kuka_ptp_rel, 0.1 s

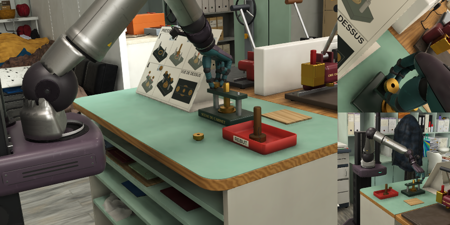R joints 16 45 57 92 -71 37 50, 600 234 107, -1 -1 -100, 94 35 -2, 21, tips 13 29 124, 24 65 125, 6 65 125, -10 41 56, -22 41 51. Torso joints 621. Camera -53 -908 382, 38 89 -27, 91 -41 -7

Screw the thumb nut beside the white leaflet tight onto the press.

PTP_REL {A1 -4.83, A2 0.19, A3 -3.34, A4 -2.47, A5 1.20, A6 6.60, A7 9.14}
GRIP(6.2)
SET_ring({ring_x 0.4, ring_y 1.7, ring_z -0.5})
